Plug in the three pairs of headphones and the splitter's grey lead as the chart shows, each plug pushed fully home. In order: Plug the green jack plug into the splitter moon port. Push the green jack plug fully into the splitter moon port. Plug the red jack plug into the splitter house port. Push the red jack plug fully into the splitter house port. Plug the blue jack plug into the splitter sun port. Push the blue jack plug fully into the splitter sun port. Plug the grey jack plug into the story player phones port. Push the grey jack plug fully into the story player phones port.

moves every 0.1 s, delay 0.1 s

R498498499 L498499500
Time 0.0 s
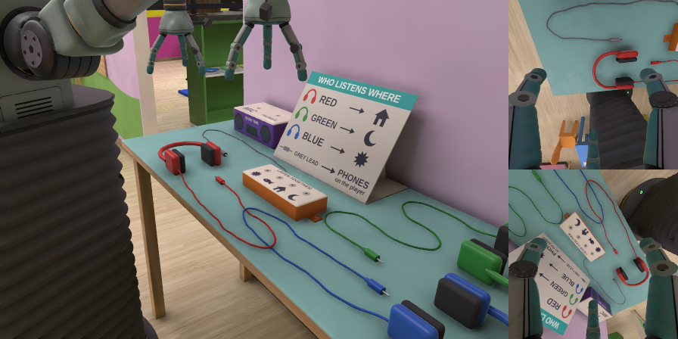C524 R507538461500600500416500555142t500418647i571541647m429541647e491480392 L447550542500600500584500446142t500582647i571459647m429459647e379500558

hold
hold
R499499500
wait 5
Rt500501500i499500500m501500500
R500500497500499500500t500509500i492496500m508496500
R503502494501498500500t500512500i490494500m510494500
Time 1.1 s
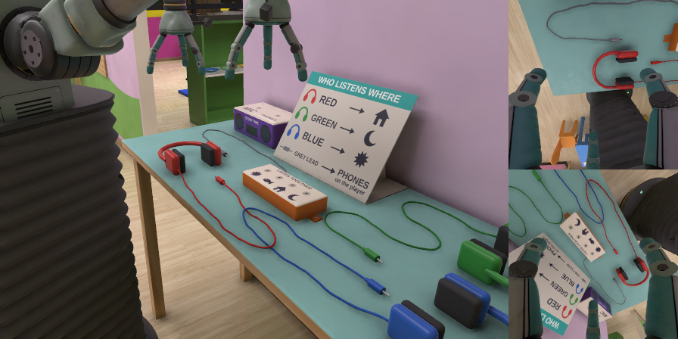C524 R507538461500600500416500555142t500418647i570541647m430541647e491480392 L447550542500600500584500446142t500582647i571459647m429459647e379500558

R508506490502497500500t500511500i491494500m509494500
R512511487502495500500t500507499i491495499m509495499
R516518483502493500500t500506500i491495500m509495500
R518523480502491501500t500505500i491495500m509495500
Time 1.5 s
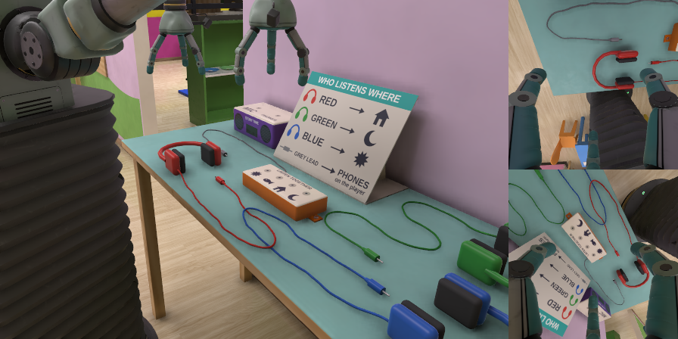C524 R510541458500600502414499551119t500432647i558534647m442533647e492484389 L447550542500600500584500446142t500582647i571459647m429459647e379500558

R520527477502489501500t500506500i490494500m510494500
R521529476501487501500t500507500i490494500m510494500
R522529475501486500500t500508500i490494500m510494500
R522528474500485501500t500508500i490494497m510494497
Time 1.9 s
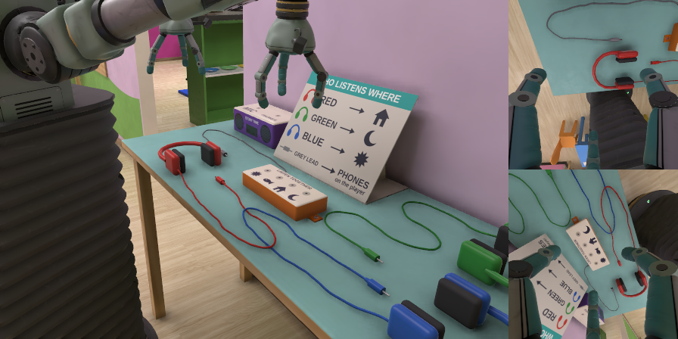C524 R518551450497600505408496539095t500440647i546527647m454527647e493494382 L447550542500600500584500446142t500582647i571459647m429459647e379500558

R523527472499484501500t500508500i490494493m510494493
R523526471498483501500t500508500i490494489m510494489
R523526471498482500500t500509499i495497494m505497494
R523525471498482500500t500512493i496498494m504498494
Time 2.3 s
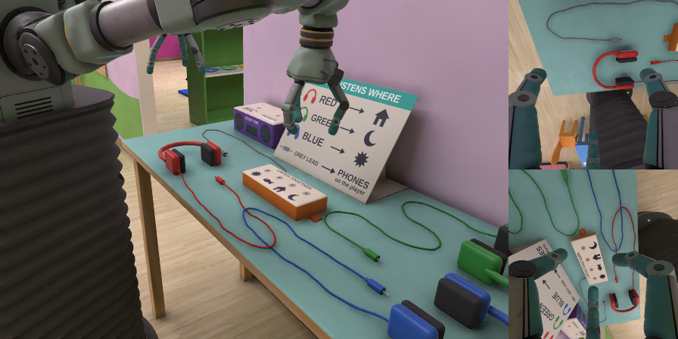C524 R527562440494600503402494519068t500450647i533519640m467519640e492499379 L447550542500600500584500446142t500582647i571459647m429459647e379500558

R522525470498482500500t500512490i497498496m503498496
R522526471499482500500t500511488m502499496
R521527472499482499500t500510496i493496496m507496496
R519529473499483498500t500498502i500500499m500500499
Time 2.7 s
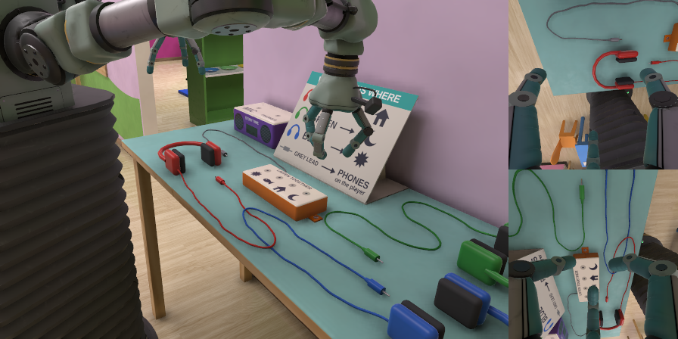C524 R537572429493600500400493495050t500466637i528516634m472516633e493500378 L447550542500600500584500446142t500582647i571459647m429459647e379500558

R518531473500484498500t500499499
R517532474500485497500t500502498i498499499m502499499
R517533475501485497500t500501496i501501501m499501501
R516533476501485497500t500500498
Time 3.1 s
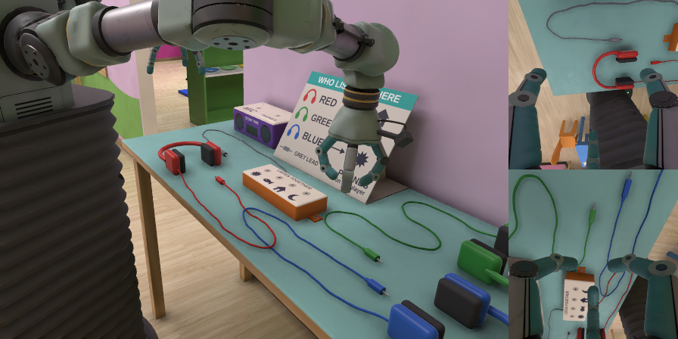C524 R545585419495600499404495474046t500468635i526515632m474515632e494505378 L447550542500600500584500446142t500582647i571459647m429459647e379500558

R515531478501486497500i502501501m498501501
R512530481501487497500
R510527485501490497500
R507524488500492498500
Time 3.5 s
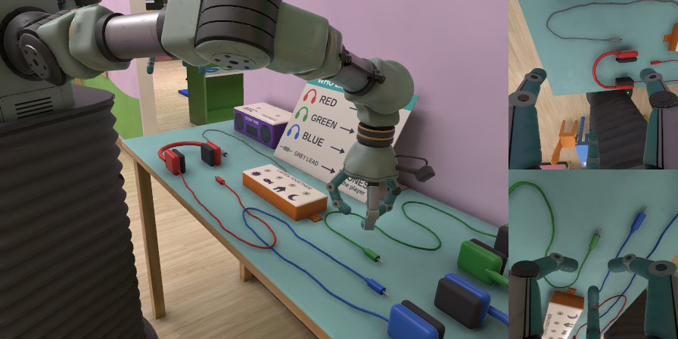C524 R551598411498600500410498456047t500468633i527516633m473516633e495510379 L447550542500600500584500446142t500582647i571459647m429459647e379500558

R504519492
R501515496500498499500
R499510499
R498506499
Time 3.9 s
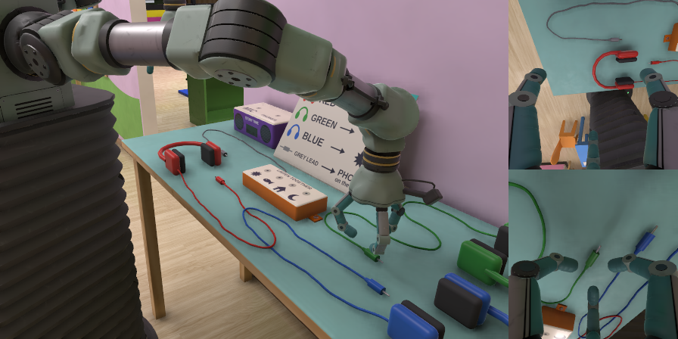C524 R554606408500600500414500450048t500468633i527516633m473516633e496515380 L447550542500600500584500446142t500582647i571459647m429459647e379500558

R498502499
hold
hold
hold
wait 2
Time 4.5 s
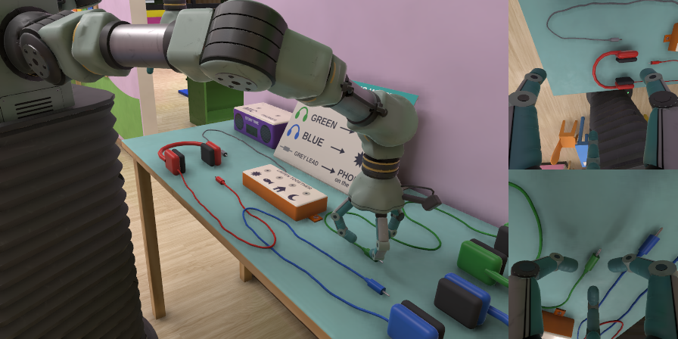C524 R554608407500600500414500449048t500468633i527516633m473516633e497516380 L447550542500600500584500446142t500582647i571459647m429459647e379500558

R498498500
R497497500
hold
R497497499
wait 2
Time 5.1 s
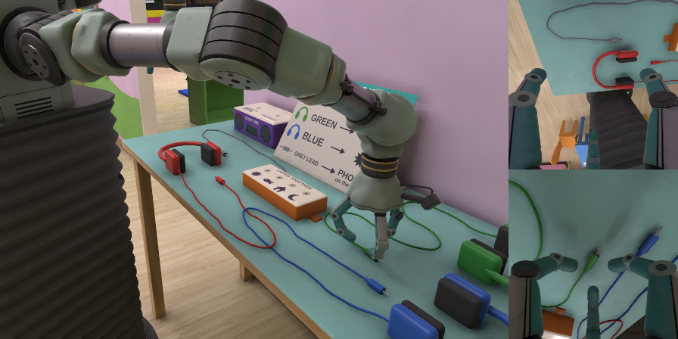C524 R553608407500600500414500449048t500468633i527516633m473516633e496516380 L447550542500600500584500446142t500582647i571459647m429459647e379500558

hold
Rt500506500i494497500m505497500
R499500500t500512500i490494500m510494500
R499502500500501500500i493496500
R499504499t500505500i495497500m505497500
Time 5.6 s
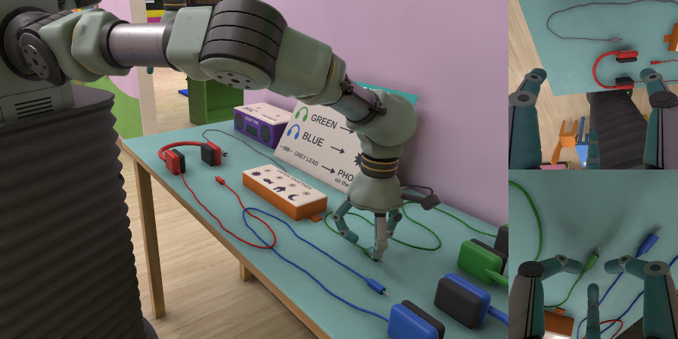C524 R553608407500600500414500450032t500476633i521512633m479512633e496516380 L447550542500600500584500446142t500582647i571459647m429459647e379500558

R499504499500501500500t500499499i498499499m501499499
R499504499t500502497i493496496m506497496
R499504500t500502500i499499500m501500500
R498504500t500502499i496497498m505497498
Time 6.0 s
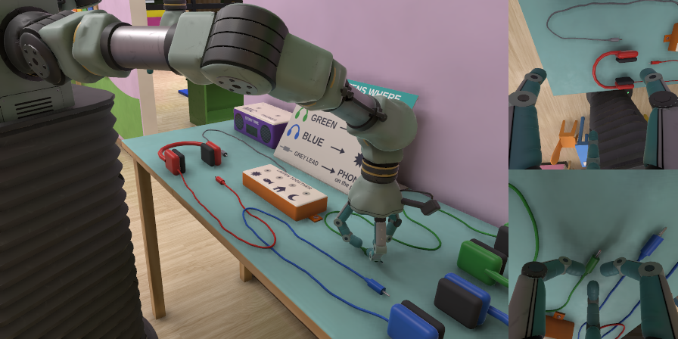C524 R554610407500600500413500451022t500479631i516509631m484509631e497518380 L447550542500600500584500446142t500582647i571459647m429459647e379500558

R498505500t500500502i502501502m498501502
R498505499t500500501
R499505499i502502501
R499505499
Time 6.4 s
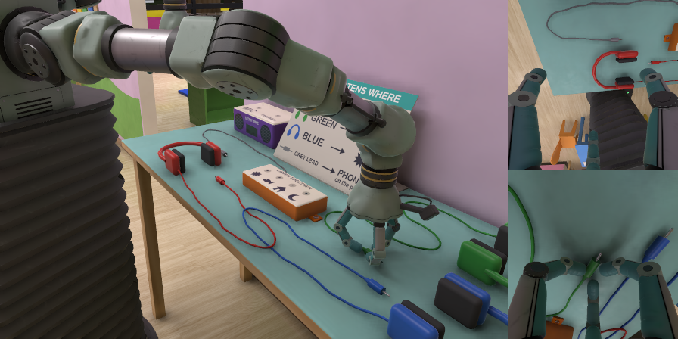C524 R553613407500600500413500451023t500480633i516509633m483510632e497519380 L447550542500600500584500446142t500582647i571459647m429459647e379500558

R498505500
R498505500
R498504500
R498498499
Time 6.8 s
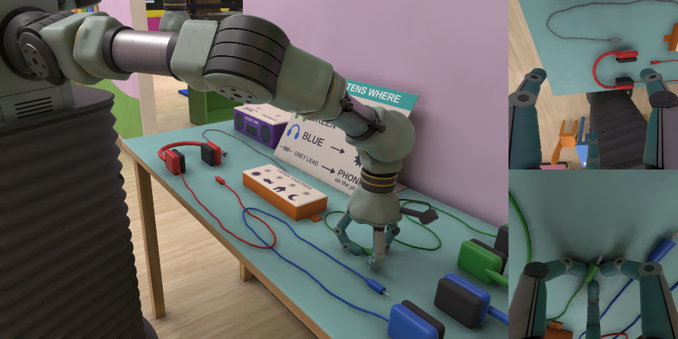C524 R554615407500600500413500451023t500481632i517510632m483510632e497521381 L447550542500600500584500446142t500582647i571459647m429459647e379500558

hold
hold
hold
hold
Rt500499500
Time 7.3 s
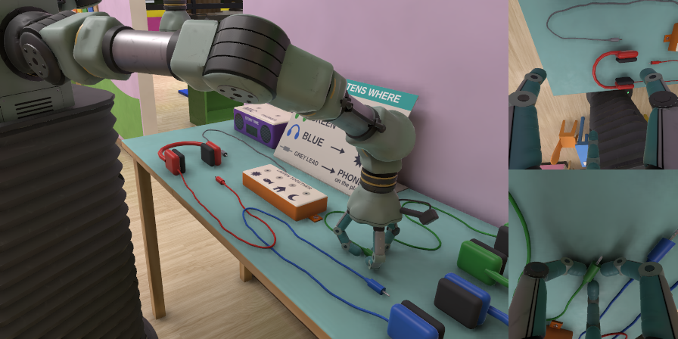C524 R554615407500600500413500451023t500481632i517510632m483510633e497521381 L447551542500600500584500446142t500582647i571459647m429459647e379500558

Rt500505500i496498500m504498500
R498499500
Ri496497500m504498500
Rt500499500i500499500m500499500
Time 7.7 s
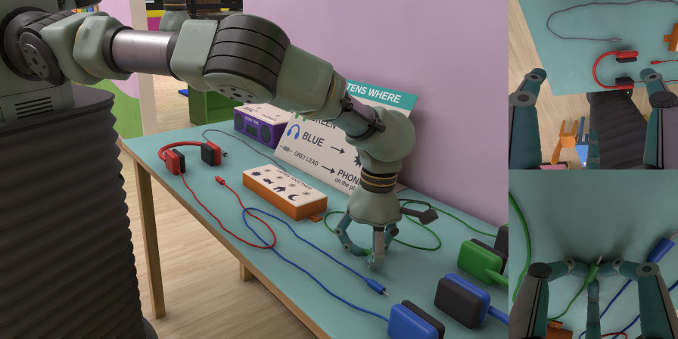C524 R553615407500600500413500451018t500484633i514509633m486509633e497520381 L447550542500600500584500446142t500582647i571459647m429459647e379500558

Rt500503498i496497497m504497497
Rt500507495i491494493m509495493
R499500500t500509494i489493491m511493491
Ri492494494m509493493
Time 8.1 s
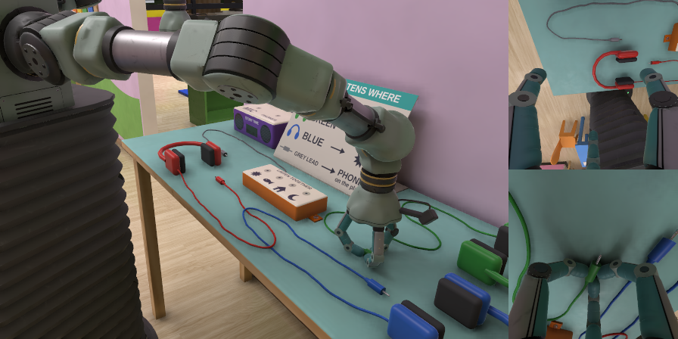C524 R553615407500600500413500451012t500484632i510508630m489508630e497521381 L447550542500600500584500446142t500582647i571459647m429459647e379500558

Rt500508496i496495497m505494497
Rt500506497i499495499m503495498
R498499499
Rm503494497
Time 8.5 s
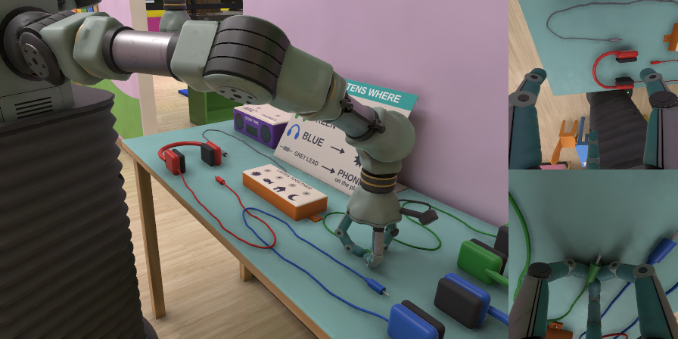C524 R554615407500600500413500451011t500485631i509508630m490508630e497521381 L447550542500600500584500446142t500582647i571459647m429459647e379500558

hold
R498500499t500508496i497494497m504493496
Rt500508495i496493496m505492495
Rt500509495i495492495m506491494
Rm506491495
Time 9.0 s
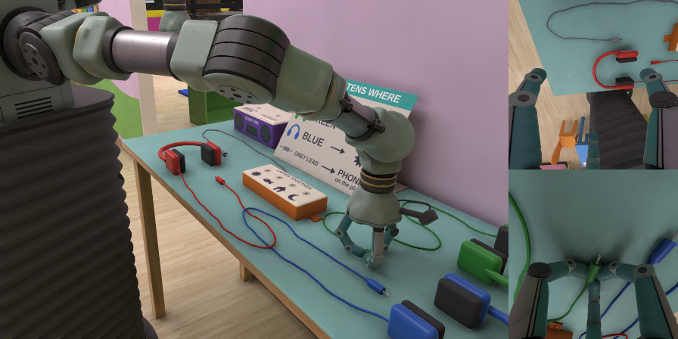C524 R554615407500600500413500451011t500485631i509507630m490508630e497521381 L447550542500600500584500446142t500582647i571459647m429459647e379500558

Ri496492496
hold
hold
R498499500
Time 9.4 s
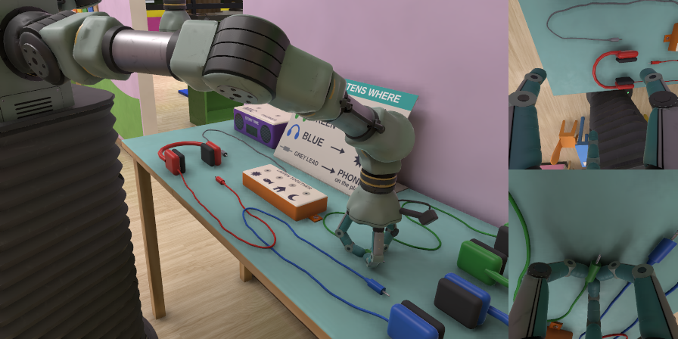C524 R553615407500600500413500450010t500485631i509507630m490507631e497521381 L447550542500600500584500446142t500582647i571459647m429459647e379500558

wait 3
R498496499
R498491500500501501500t500509494i497492496m505491495
R497480502502502501500t500508495i499493497m503492496
R496470506505504501500t500507496i501494499m501493498
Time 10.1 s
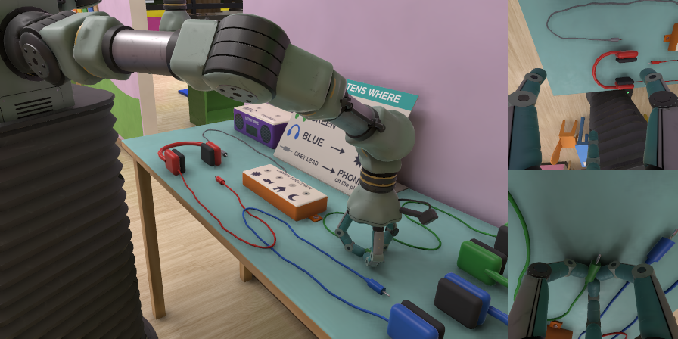C524 R553614407500600500413500451010t500484632i509507631m490507631e497520381 L447551542500600500584500446142t500582647i571459647m429459647e379500558

R493460512511507503500t500508495
R489456519516511505500i501494499
R487455525521514506500t500509494
R484459531524517508500t500510493i500493497m503493496
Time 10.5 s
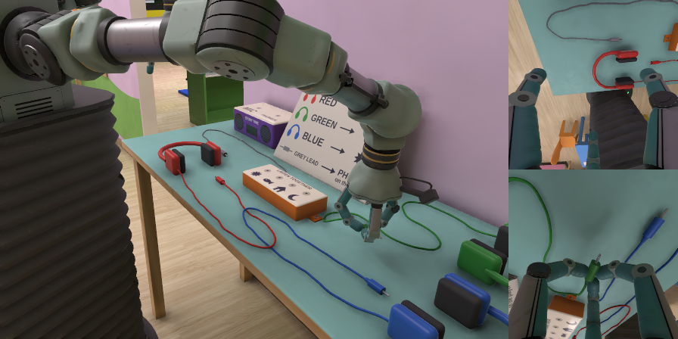C524 R551601412497599512409502459011t500484632i510506631m489507631e495511378 L447550542500600500584500446142t500582647i571459647m429459647e379500558

R482468536526517509500t500511493i499493497m504492496
R480477540526517510500t500511494i491494492m510494492
R478486544526518511500i491494493
R477491547525518511500
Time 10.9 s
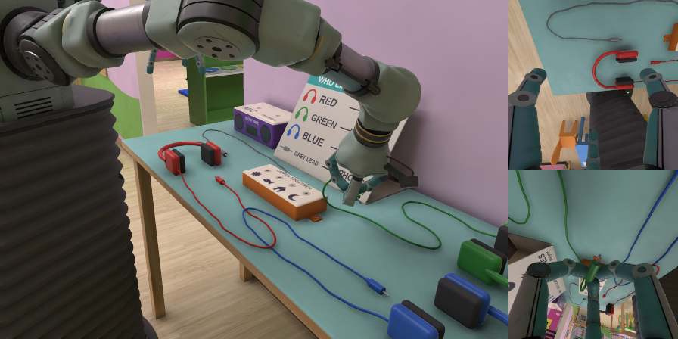C524 R545589426492589544402501480010t500484632i509507631m490507631e491506374 L447550542500600500584500446142t500582647i571459647m429459647e379500558

R475494549525518512500t500509496i494494495m507494495
R475495550524518512500t500509495i493493494m508493494
R476498547522516511500t500510494m509492493
R479502542519514510500
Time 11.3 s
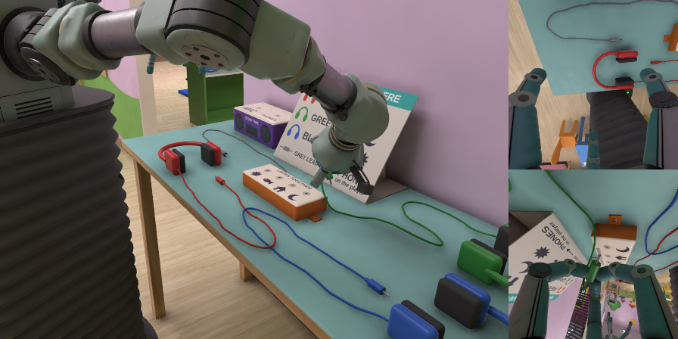C524 R536586445494569572401489503010t500485632i508508630m491508630e489508370 L447550542500600500584500446142t500582647i571459647m429459647e379500558

R484509531514510508500t500509495i495494495m507493495
R489513521509506506500t500507496i496495496m505494496
R494513510
R497510504502501501500
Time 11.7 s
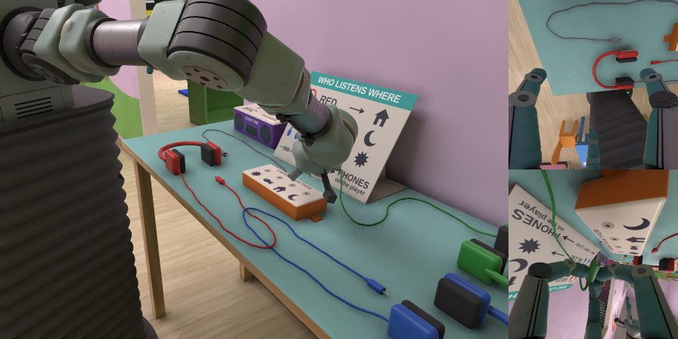C524 R530589459498554584404476513010t500485632i508508630m491508631e490514370 L447550542500600500584500446142t500582647i571459647m429459647e379500558

R499505500
hold
hold
hold
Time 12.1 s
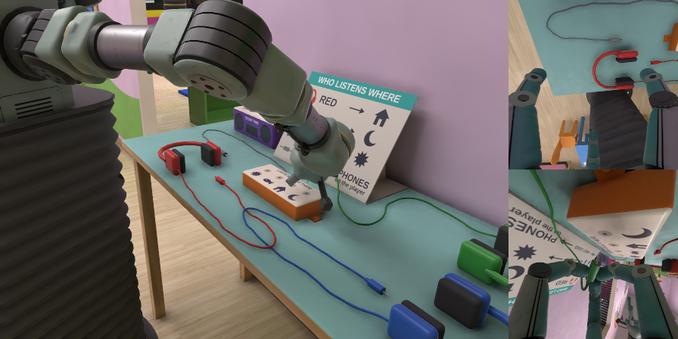C524 R530592460499552585404475514010t500485632i508508630m491508631e491517371 L447550542500600500584500446142t500582647i571459647m429459647e379500558

hold
R498499500
hold
hold
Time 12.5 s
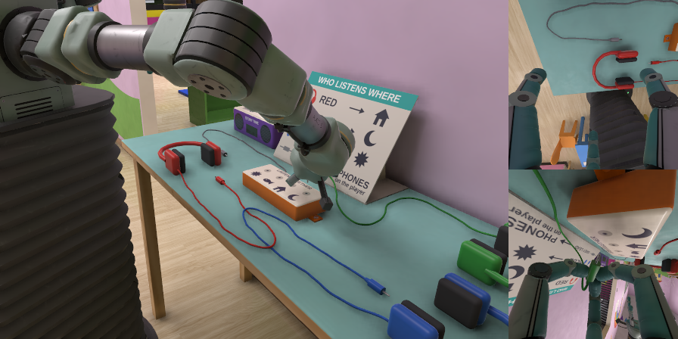C524 R530592460499552585404475514010t500485632i508508630m491508631e491517371 L447550542500600500584500446142t500582647i571459647m429459647e379500558

hold
hold
hold
R499501499503500500500
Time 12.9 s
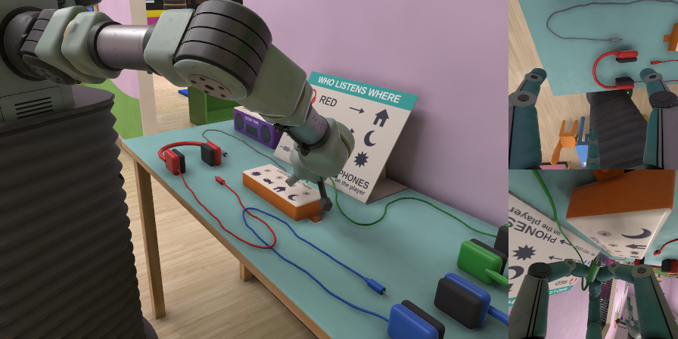C524 R530592460498552585404475514010t500485632i508508630m491508631e491517371 L447550542500600500584500446142t500582647i571459647m429459647e379500558

R498503498505500500500
R498506498506500500500
R498506498507500500500
R499506498507500500500
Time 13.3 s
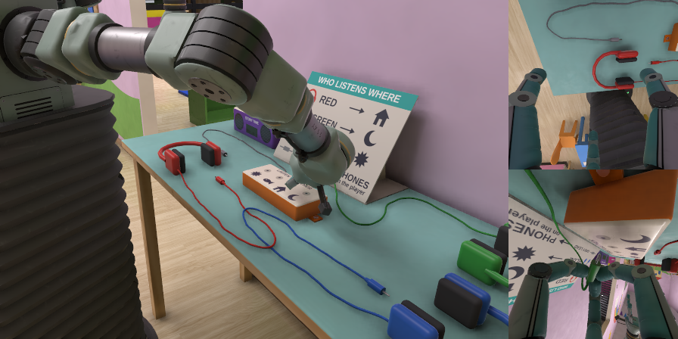C524 R530593459498548588404474512010t500485632i508508630m491508631e491518372 L447550542500600500584500446142t500582647i571459647m429459647e379500558

R499505498506500500500
R499505498504500500500
R499505499
R499504500
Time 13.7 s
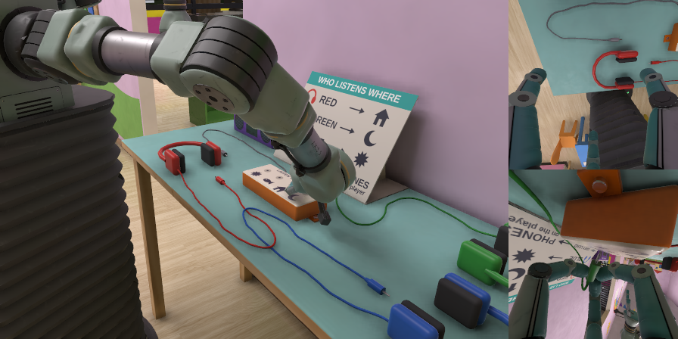C524 R530596459498541591404473510010t500485632i508508630m491508631e493521373 L447550542500600500584500446142t500582647i571459647m429459647e379500558

R498503500
R498503499
R499502499
R499501500
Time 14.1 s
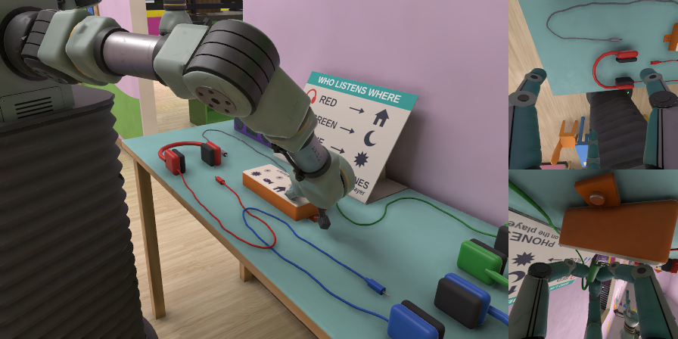C524 R530598459498541591404473510010t500485632i508508630m491508631e493522374 L447550542500600500584500446142t500582647i571459647m429459647e379500558

hold
Rt500509495i496494496m507493494
Rt500509494i495493495m508492493
Rt500508495i497495497m506494495
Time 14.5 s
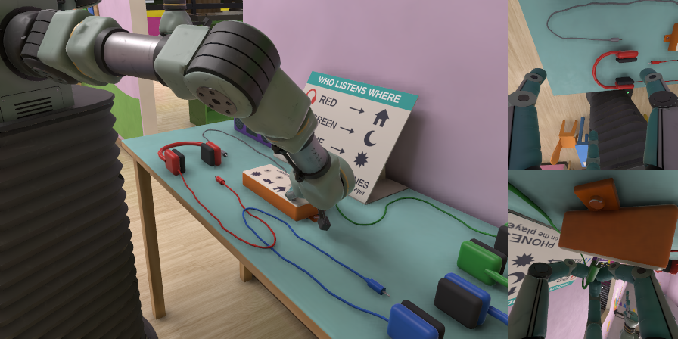C524 R530598459498541591404473510010t500485632i508508630m491508631e493523374 L447550542500600500584500446142t500582647i571459647m429459647e379500558

R499499498t500509495i496494496m507493494
R498498497t500508496i497494497m506493495
R498497495498501500500t500508495
R498498493497500500500t500509495i496494496m507492494
R498499492495500499500t500510493i494493494m508492493
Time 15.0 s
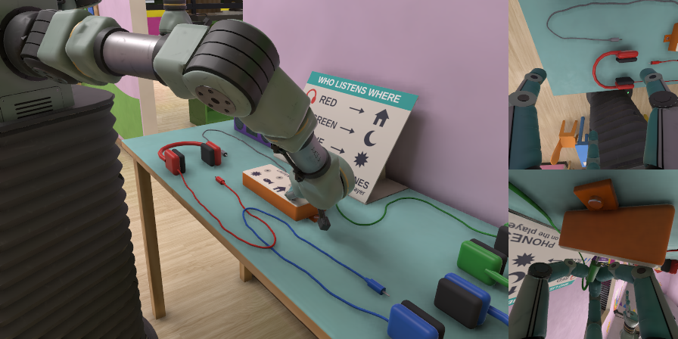C524 R530598458498541591404473511010t500485633i508508631m491508631e493522374 L447551542500600500584500446142t500582647i571459647m429459647e379500558

R497500491492499498500t500511493m509491492
R496501491489498496500
R497502491486497494500
R497503493484495492500m507491494
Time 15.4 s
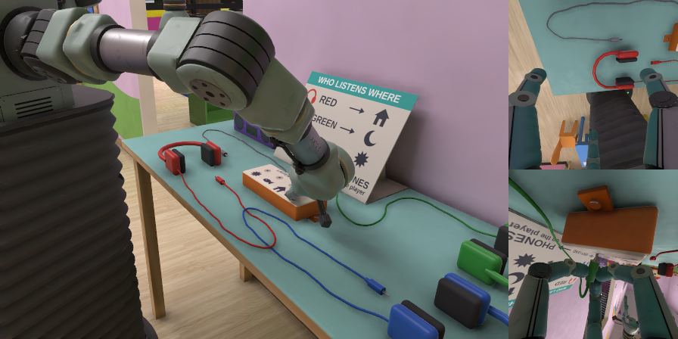C524 R529598456498549587404476512009t500485633i507508631m492508630e492519372 L447551542500600500584500446142t500582647i571459647m429459647e379500558

R498504494482493491500
R498503497480491490500i495492493m505492496
R499503497479491490500e504489507
R499502498482492491500
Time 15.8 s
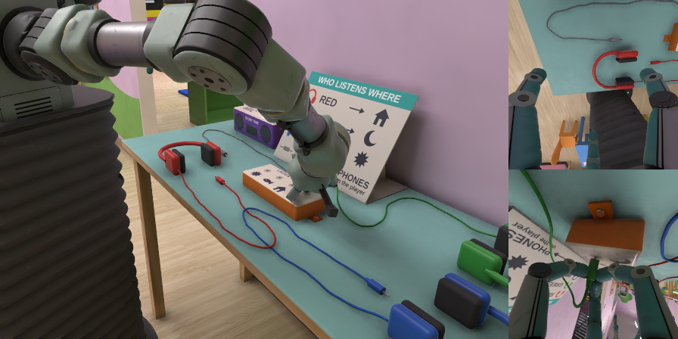C524 R529599454498567574401489507009t500484633i506508631m492507629e491514372 L447550542500600500584500446142t500582647i571459647m429459647e379500558

R500502498489495494500t500512491i496491494m505493497
hold
Ri498490495m505494498
hold
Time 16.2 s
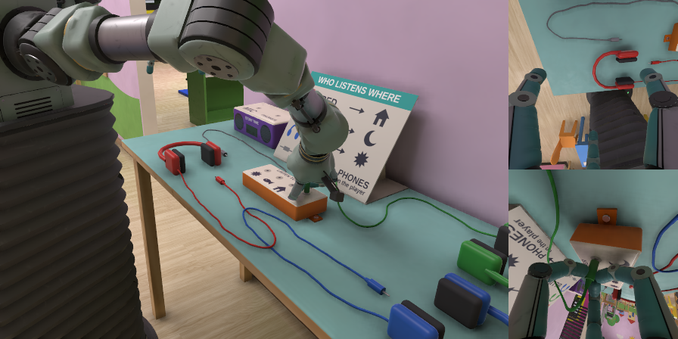C524 R529600454499578562400499501008t500484633i505509629m492507629e492512374 L447550542500600500584500446142t500582647i571459647m429459647e379500558

hold
R499500499t500506496i498496498m503497499
R499498500t500501500i499500500m501500500
R500497500496499499500t500498500i501501500m499500500
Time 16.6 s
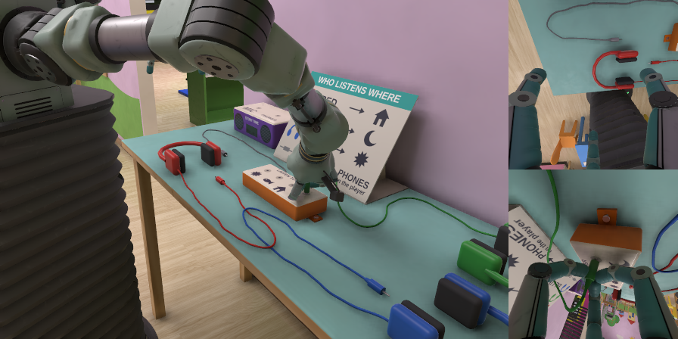C524 R529600454499578562400499501009t500484633i505509630m492507629e492511374 L447550542500600500584500446142t500582647i571459647m429459647e379500558

R500496500491499499500t500497500i503501500m498501500
R500494500485499499500t500496499i504502499m497501499
R500491501482499499500t500496500i507503501m494502501
R500489501481498499500t500498499i508501502m493502502
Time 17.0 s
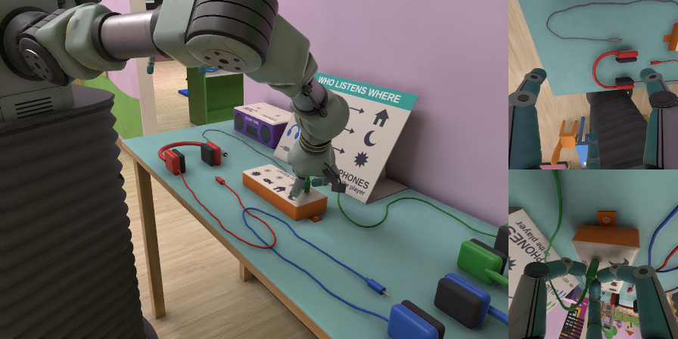C524 R529599454499586551400499499016t500480633i508510629m489509629e493509376 L447550542500600500584500446142t500582647i571459647m429459647e379500558

R500489500482499499500i507500503m495501503
R500492499487500499500i505499502
Rt500501500m498500501
hold
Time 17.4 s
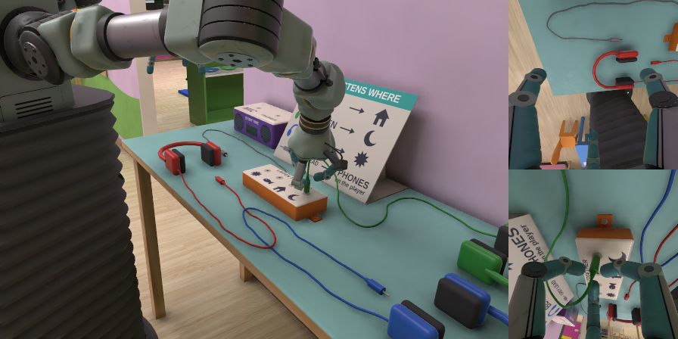C524 R530596453500594533400500499024t500479632i516511632m483510632e496509380 L447551542500600500584500446142t500582647i571459647m429459647e379500558

Ri501500500
hold
R499496500t500505500i496497500m504498500
R499492500i496497500
R499491499t500505500
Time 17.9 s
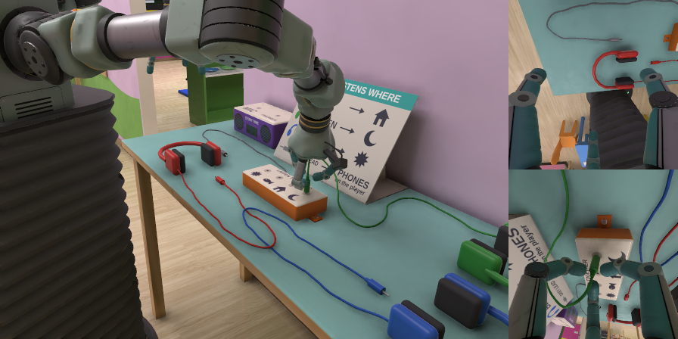C524 R530596453500595532400500498020t500482633i515509632m484509632e496510380 L447550542500600500584500446142t500582647i571459647m429459647e379500558

R498493499t500504500i496497500m504498500
R498497499t500504500i496498500m504498500
R498500499t500504500i496498500m504498500
R498503499t500504500i496498500m504498500
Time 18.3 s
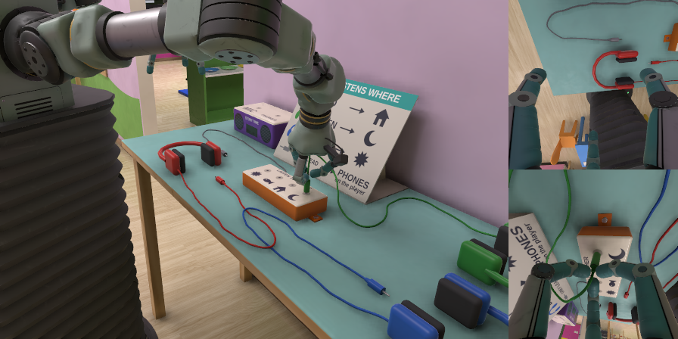C524 R530594453500595533400500498010t500488633i511506632m488507632e495508380 L447550542500600500584500446142t500582647i571459647m429459647e379500558

R498506499t500504500i496498500m504498500
R499508500t500505500i496497500m504497500
R499510500t500499500i500499500m502499500
R499511500t500502498i497498498m503498498
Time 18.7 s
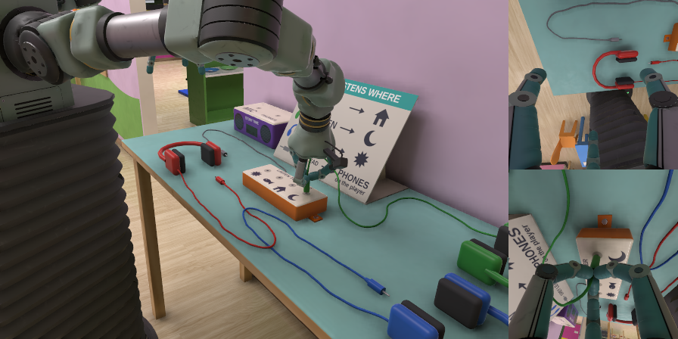C524 R530596453500594533400501499004t500491633i508505633m490505633e496509380 L447550542500600500584500446142t500582647i571459647m429459647e379500558

R498512500t500505497i494496496m507496496
R497511500t500507497i492495496m509495494
R495510499
R495510498
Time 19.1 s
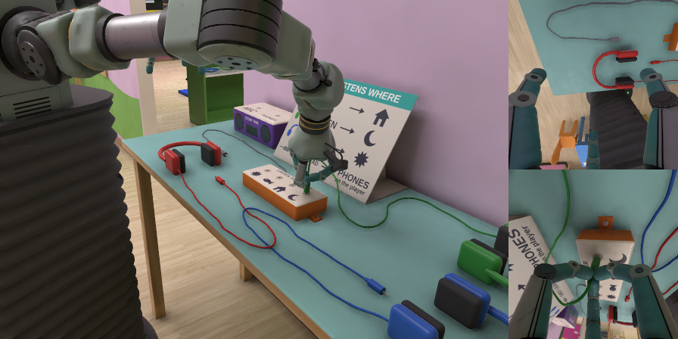C524 R530597453501594533400501498004t500491631i507505631m490506633e496510380 L447550542500600500584500446142t500582647i571459647m429459647e379500558

R497508498
R498506498
R499506499
R499506500
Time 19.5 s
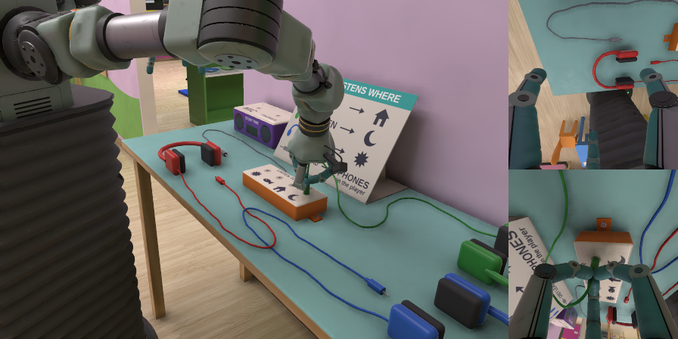C524 R530598453501595533400501498004t500491632i507505632m490506633e496510380 L447550542500600500584500446142t500582647i571459647m429459647e379500558

hold
R499506500
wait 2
R499505500t500504498i495496496m507495495
R499503500t500494500i504501499m498500498
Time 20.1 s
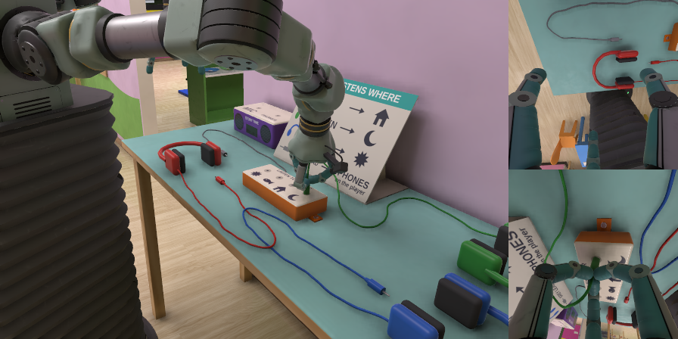C524 R530598453500595533400501498004t500491632i507505631m490506633e496511380 L447550542500600500584500446142t500582647i571459647m429459647e379500558

R499499500500500500500t500483502i516508501m487507500
R499495499t500478503i520511502m483509501
R498489498t500483502i519511503m484509501
R497485497501500499500i509505501m492505500
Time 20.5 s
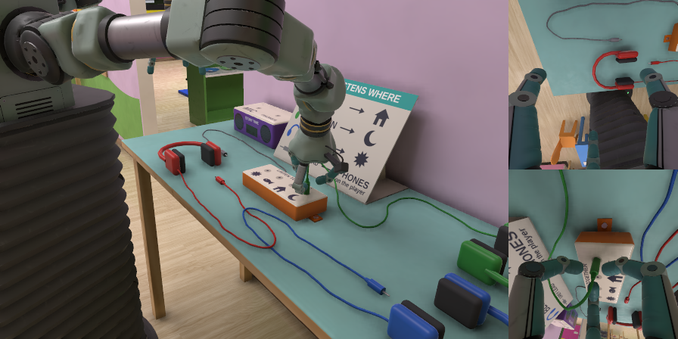C524 R530598453500595532400501498037t500473634i522513632m478513633e496510380 L447551542500600500584500446142t500582647i571459647m429459647e379500558

R497481494m497502500
R498478491
R498474488500501501500t500501499
R496474487501503503500
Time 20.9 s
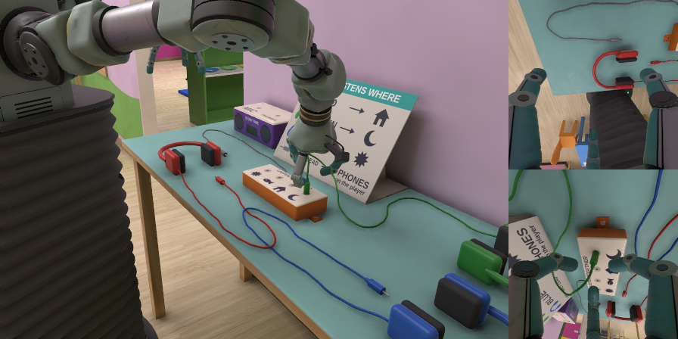C524 R530591450501594533400501499048t500467634i528516633m473516633e494504379 L447550542500600500584500446142t500582647i571459647m429459647e379500558

R492479490504508507500
R487485496507512512500
R483492505509517518500
R480496511510521522500
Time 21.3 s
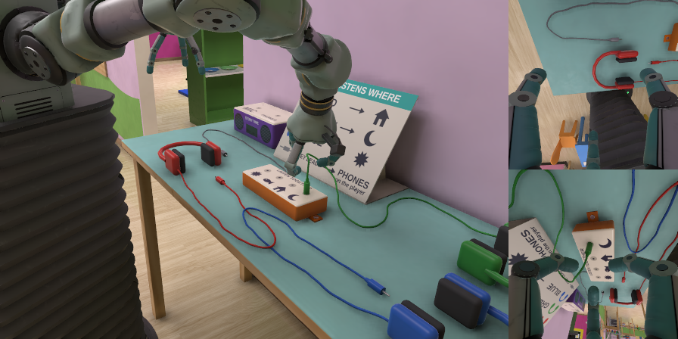C524 R527584448495592539401490510048t500469633i528516633m473516633e490498375 L447550542500600500584500446142t500582647i571459647m429459647e379500558

R478500515510524524500
R477500516510524524500
R476500516510524524500
R476500516511524524500
